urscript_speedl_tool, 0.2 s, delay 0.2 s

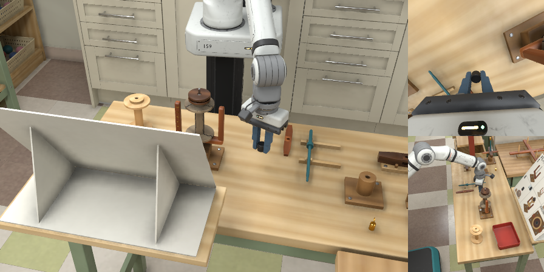R 147 765 948, 0 100 0, -82 0 57, 21. Camera 830, 0 61 79, 100 0 0

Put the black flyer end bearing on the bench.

speedl(in_tool([0.000, 0.000, 0.063, -0.01, -0.01, 0.20]), a=5)
rq_move(255)
